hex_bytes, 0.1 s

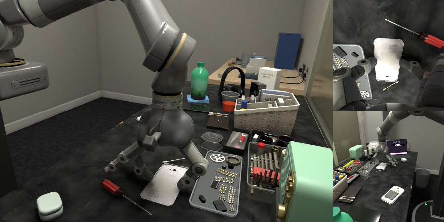R 8 326 440, 1 100 0, -93 1 36, 58, tips 0 -42 165, 30 125 157, 0 39 166, -30 125 157. Camera 1089, 1 34 94, 100 -4 0

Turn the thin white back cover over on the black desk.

7FF800800800800800BB7800800800800800800800800800800800800
